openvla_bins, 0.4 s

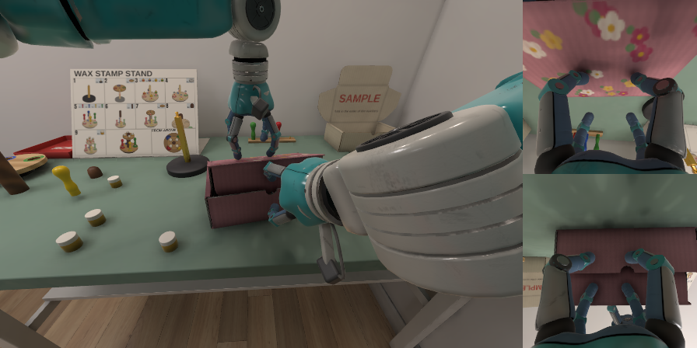R 47 29 302, -18 9 98, -77 -63 -9, 58, tips 0 -36 123, 36 0 123, 0 35 123, -36 0 124. L -21 -64 380, -2 77 63, -55 52 -65, 78, tips 0 46 123, 46 0 123, 0 -46 124, -46 0 123. Base. Head -3 30. Camera 1103, 0 -87 -50

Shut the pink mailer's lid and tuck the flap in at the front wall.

128 129 128 128 128 128 122 128 128 128 128 128 128 128 129 128 128 128 128 127 129 128 128 128 128 168 128 129 128 128 128 128 128 128 128 128 128 128 128 128 128 128 128
